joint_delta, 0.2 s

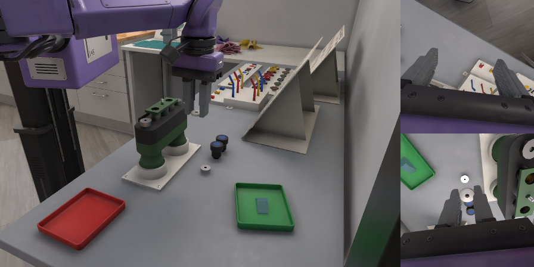R joints 117 67 70 104 -41 -114 1, 484 -334 1032, -1 0 -100, -95 32 1, 24. L joints 142 40 68 124 100 99 -137, 345 98 1114, 0 0 -100, 0 100 0, 94. Torso joints 752. Base. Camera 546 -909 1269, -8 89 -46, 99 10 2

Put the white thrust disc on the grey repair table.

R432501483490401604435494 L500500500500500500500500
